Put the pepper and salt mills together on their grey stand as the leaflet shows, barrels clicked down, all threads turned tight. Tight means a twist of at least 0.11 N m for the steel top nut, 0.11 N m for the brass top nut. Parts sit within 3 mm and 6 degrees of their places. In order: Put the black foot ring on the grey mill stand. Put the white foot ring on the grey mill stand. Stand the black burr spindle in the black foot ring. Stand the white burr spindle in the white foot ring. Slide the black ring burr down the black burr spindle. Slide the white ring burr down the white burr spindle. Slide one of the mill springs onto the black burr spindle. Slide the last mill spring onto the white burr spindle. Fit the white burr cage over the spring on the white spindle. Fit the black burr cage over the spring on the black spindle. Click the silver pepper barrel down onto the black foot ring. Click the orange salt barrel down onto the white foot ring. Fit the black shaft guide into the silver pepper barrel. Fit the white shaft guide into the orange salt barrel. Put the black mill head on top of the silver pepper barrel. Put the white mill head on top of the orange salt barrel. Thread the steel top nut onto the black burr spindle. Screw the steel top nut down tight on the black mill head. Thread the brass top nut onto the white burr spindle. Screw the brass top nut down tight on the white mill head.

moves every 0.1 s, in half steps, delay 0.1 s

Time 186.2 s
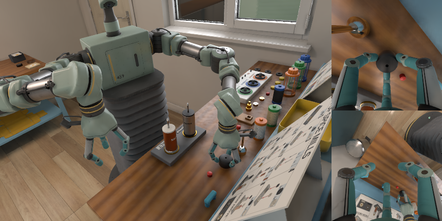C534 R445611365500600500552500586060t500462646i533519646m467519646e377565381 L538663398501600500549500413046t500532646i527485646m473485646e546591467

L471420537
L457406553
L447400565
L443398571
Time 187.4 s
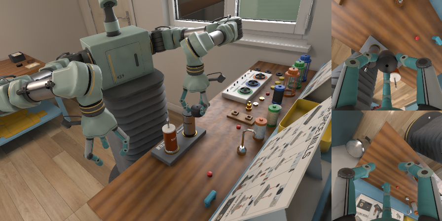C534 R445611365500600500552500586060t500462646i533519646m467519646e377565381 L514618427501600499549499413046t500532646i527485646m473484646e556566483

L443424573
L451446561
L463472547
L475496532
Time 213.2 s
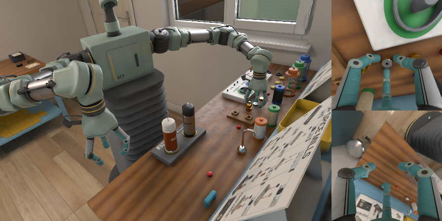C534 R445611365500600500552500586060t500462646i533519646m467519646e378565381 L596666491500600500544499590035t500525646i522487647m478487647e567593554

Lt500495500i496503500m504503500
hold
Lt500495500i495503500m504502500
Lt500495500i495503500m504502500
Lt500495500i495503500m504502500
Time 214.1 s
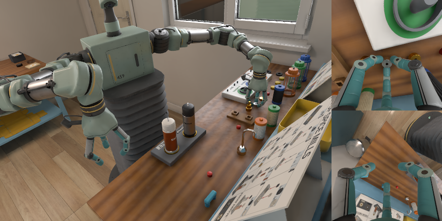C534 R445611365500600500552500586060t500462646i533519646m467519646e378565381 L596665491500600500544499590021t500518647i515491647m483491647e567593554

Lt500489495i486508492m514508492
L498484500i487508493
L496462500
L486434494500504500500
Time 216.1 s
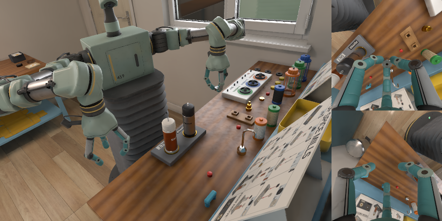C534 R445611365500600500552500586060t500462646i533519646m467519646e378565381 L538617457501600500578499562019t500517646i515492646m484491646e570577520

L381452434500524502500
L383458436500520502500
L389468440500516502500
L407482450500510500500
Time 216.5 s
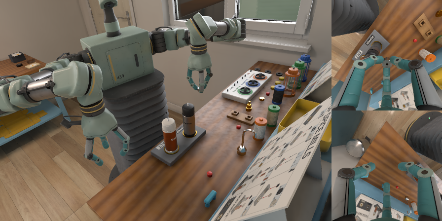C534 R445611365500600500552500586060t500462646i533519646m467519646e378565381 L519610446501600500586499552019t500517646i515492646m484491646e565572498

L429498463
L454510477
L476516490
L492512498
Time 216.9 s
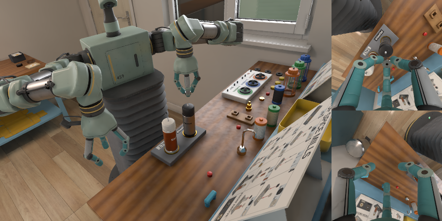C534 R445611365500600500552500586060t500462646i533519646m467519646e378565381 L508610440501600501587499549019t500517646i515492646m484491646e558571484

L498506502
hold
hold
hold
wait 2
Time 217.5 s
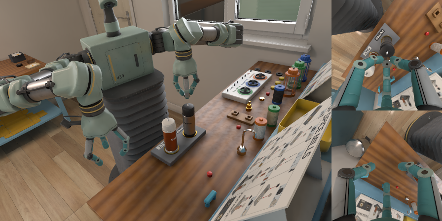C534 R445611365500600500552500586060t500462646i533519646m467519646e378565381 L507611440501600500587499549019t500517646i515492646m484491646e558572483

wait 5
L502500504
hold
hold
hold
hold
L500510508498500500500
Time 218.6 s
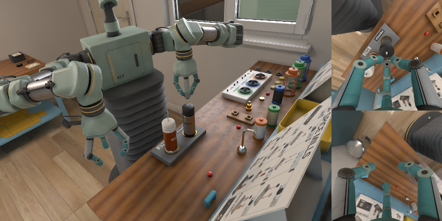C534 R445611365500600500552500586060t500462646i533519646m467519646e378565381 L507612440501600500587499549019t500517646i515492646m484491646e558572484

L500524510496500500500
L500534510
L500536508
L500532506
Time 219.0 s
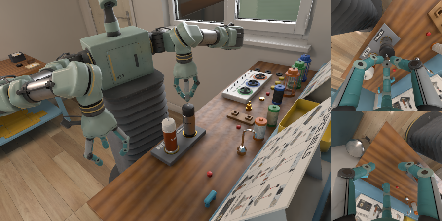C534 R445611365500600500552500586060t500462646i533519646m467519646e378565381 L507616441501600499587500549019t500517646i515492646m484491646e559575484

L500528504
hold
L500508502
hold
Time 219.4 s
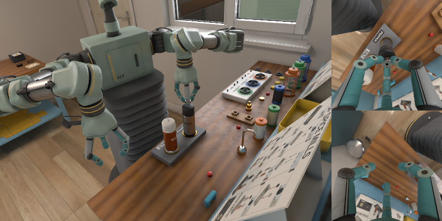C534 R445611365500600500552500586060t500462646i533519646m467519646e378565381 L508620441501600499587500549019t500517646i515492646m484491646e559579485

Li487507493m513509492
hold
Lt500492496i489506495m511508494
L500500502t500493497i491505496m509506495
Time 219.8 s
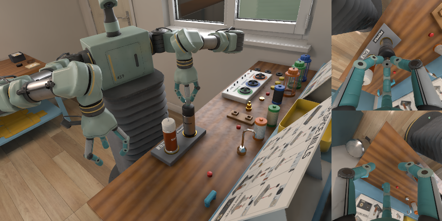C534 R445611365500600500552500586060t500462646i533519646m467519646e378565381 L508620441501600499587500549019t500517646i515492646m484492646e559579485

L498504502500500498500
L500506504498526498500
L500504504498572498500
L502500504498614500500
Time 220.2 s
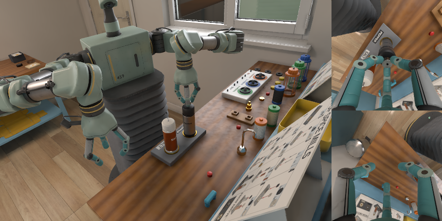C534 R445611365500600500552500586060t500462646i533519646m467519646e378565381 L508621441501600498593499537019t500518646i514491647m484492646e560579485

L502500504500640500500
L502500502500650500500
L502500502500652500500
L502500500500652500500t500491496i491507495m513505494
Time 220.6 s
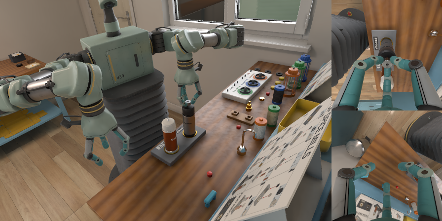C534 R445611365500600500552500586060t500462646i533519646m467519646e378565381 L508621441500600498595499469019t500517646i514491646m483492646e560575487

L502500500500652500500t500490495i490508494m514506493
L500500500500654500500t500489495i489508494m515506493
L500498500500654500500m515507493
L500498502500654500500i489508494
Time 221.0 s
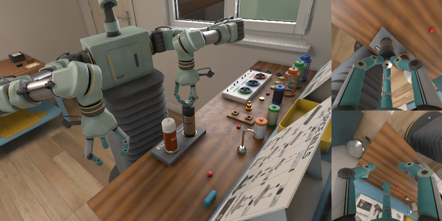C534 R445611365500600500552500586060t500462646i533519646m467519646e378565381 L508622441498600499528500404018t500517646i514492646m484492646e560568489

L500500502500654500500
L498498502500654500500
L498498500500654500500
L498498500500654502500
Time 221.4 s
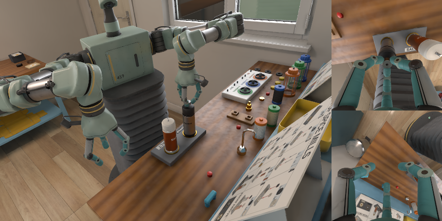C534 R445611365500600500552500586060t500462646i533519646m467519646e378565381 L508622441498600501455500411018t500517646i514492646m484492646e559564489

L498500500500652502500
L498500502500652502500
L498498502500654500500
L498498504500654500500
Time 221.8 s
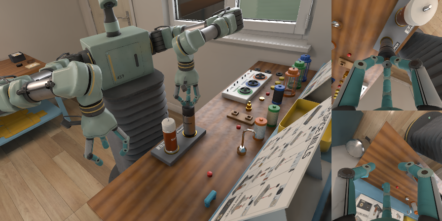C534 R445611365500600500552500586060t500462646i533519646m467519646e378565381 L508622440499600502403499476018t500517646i514492646m484492646e558559489

L498500504500654500500
L498500504500654500500
L498500504500654500500
L498498504500654500500
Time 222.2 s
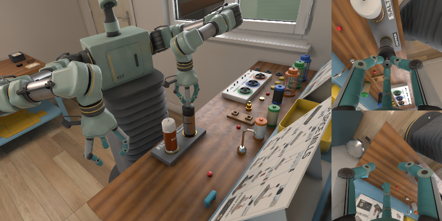C534 R445611365500600500552500586060t500462646i533519646m467519646e378565381 L507622440501600502419500558018t500517646i514492646m484492646e556555489

L500498504500654500500
L500498504500628500500
L500500504500582500500
Lt499492496i491506495m513506493
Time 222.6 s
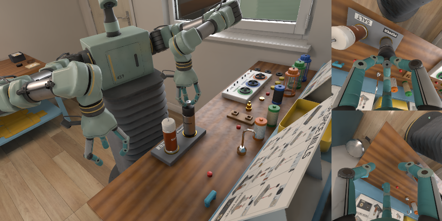C534 R445611365500600500552500586060t500462646i533519646m467519646e378565381 L507622441502600501484500599018t500517646i514492646m484491646e555552489

Lt499494497i493505496m511504494
Lt499493497i491506496m513505494
L500498502t499491496i490506494m514506493
Lt499492497i491505496m512506495
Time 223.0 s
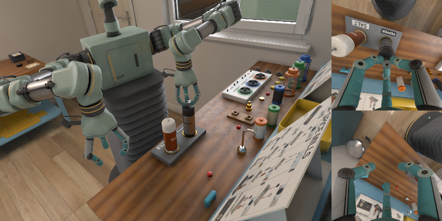C534 R445611365500600500552500586060t500462646i533519646m467519646e378565381 L507622441502600501495499600019t500517646i515493646m484491646e555551489

Lt499494498i492504497m510505496
Lt500498499i497501499m503502499
Lt500501500i501500500m499500500
Lt500502500i502499500m498499500
Lt500503500i503499500m498498500
Lt500503500i503498500m498498500
hold
Lt500502500i502498500m499500500
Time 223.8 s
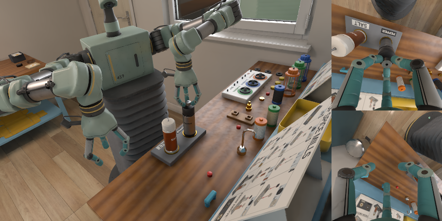C534 R445611365500600500552500586060t500462646i533519646m467519646e378565381 L507622441503600501495499600026t500520646i518491647m481489647e555551489

Lt500502500
L500496502500494500500
L500496502500482500500i501499500
L500498502500450500500m500499500
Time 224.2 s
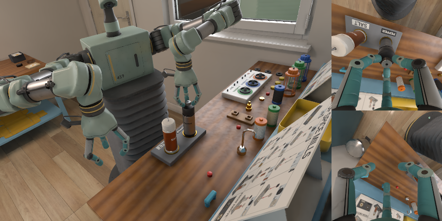C534 R445611365500600500552500586060t500462646i533519646m467519646e378565381 L507622441503600501493499600030t500523646i520489647m480489647e555551489

L498498502500414502500
L500498502498382502500
L500498504498366500500
L500498504500358500500
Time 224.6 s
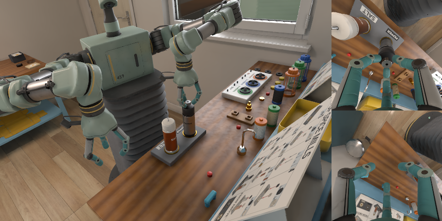C534 R445611365500600500552500586060t500462646i533519646m467519646e378565381 L507622441501600502448499585030t500523646i520489647m480488647e556553489

L500498502500354500500
L500498502500352500500
L500498502498352500500
L500498502498352500500
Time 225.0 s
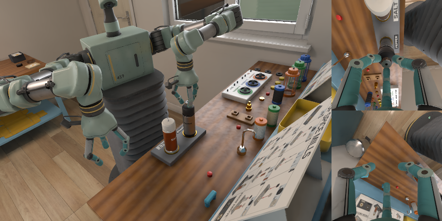C534 R445611365500600500552500586060t500462646i533519646m467519646e378565381 L507622441500600502402499520030t500523646i520489647m480488647e557556489

L500498502498352500500
L500498504500352500500
L498498502500352500500
L498498502500352498500
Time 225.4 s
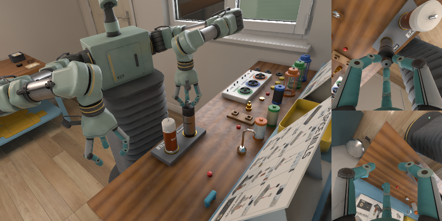C534 R445611365500600500552500586060t500462646i533519646m467519646e378565381 L507622441499600501419499441030t500523646i520489647m480488647e558560489

L498498502500352498500
L500498502500352498500
L500498504500352500500
L500498502500352500500e504536492
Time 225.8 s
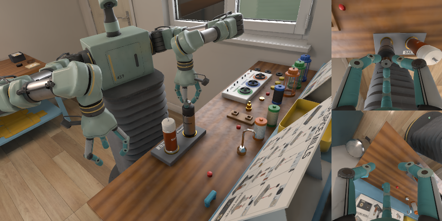C534 R445611365500600500552500586060t500462646i533519646m467519646e378565381 L507622440499600500489500401030t500523646i520489647m480488647e559564488

L500498504500352500500
L498498502500352500500
L498498502500354500500
L498498502500354500500
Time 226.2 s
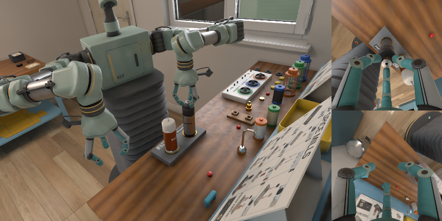C534 R445611365500600500552500586060t500462646i533519646m467519646e378565381 L507622440499600499566500425030t500523646i520489647m480488647e560569488

L500498502502352500500
L500498504502352500500
L500498502502360500500
L498498502500398500500
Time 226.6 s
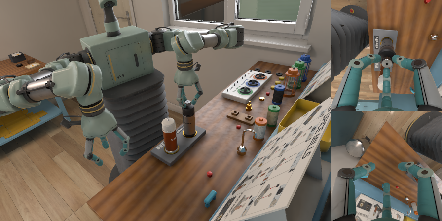C534 R445611365500600500552500586060t500462646i533519646m467519646e378565381 L507622440500600500600500497030t500523646i520489647m480488647e560574486

hold
hold
hold
L500498502500498500500
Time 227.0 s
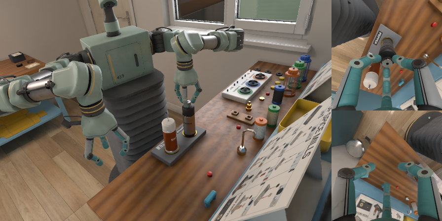C534 R445611365500600500552500586060t500462646i533519646m467519646e378565381 L507622440500600500595500531030t500523646i520489647m480488647e559577485

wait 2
L502496504t500496500i495502500m504503500
hold
L502496504t500496500i495503500m504503500
Lt500496501i495503500m505503500
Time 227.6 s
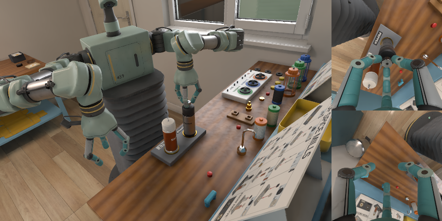C534 R445611365500600500552500586060t500462646i533519646m467519646e378565381 L507622440500600500595500532024t500520646i517490647m483490647e559577485

Lt500501500i498502500m501500500
L500500502500508500500t500497498i495503497m505503497
L500500502500546500500t500492496i490506494m510506494
L500500502500592500500t500488495i486508492m514508492
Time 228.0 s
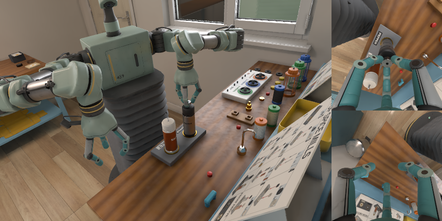C534 R445611365500600500552500586060t500462646i533519646m467519646e378565381 L508622441500600500596500529020t500519646i515491647m485491647e559577485

L500498502500626500500t500489495i488508493m513507493
L500498504500642500500
L500498504500648500500
L500498502500650500500
